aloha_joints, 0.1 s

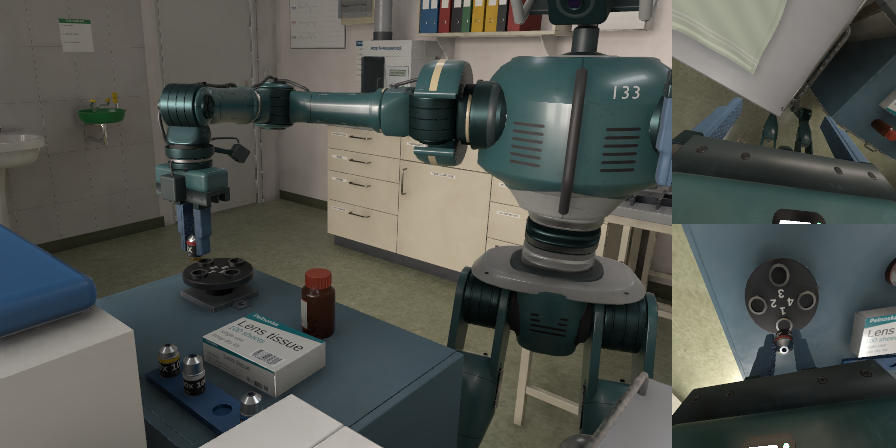R joints 82 91 -77 99 91 -94 -159, 368 -515 99, 2 0 -100, 22 98 0, 23. L joints 126 27 -105 80 -59 98 -129, 483 133 285, 0 0 -100, 0 -100 0, 110. Torso joints 429. Base. Camera 1029 -10 381, -88 -36 -30, -38 92 0
[2.197, 0.471, -1.836, 1.400, -1.033, 1.703, -2.251, 1.00, 1.427, 1.583, -1.345, 1.731, 1.582, -1.635, -2.774, 0.21, 0.429, 0.000, 0.000, 0.000]

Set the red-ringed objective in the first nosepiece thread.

[2.198, 0.472, -1.836, 1.401, -1.034, 1.703, -2.250, 1.00, 1.404, 1.589, -1.361, 1.730, 1.578, -1.600, -2.797, 0.17, 0.429, 0.000, 0.000, 0.000]
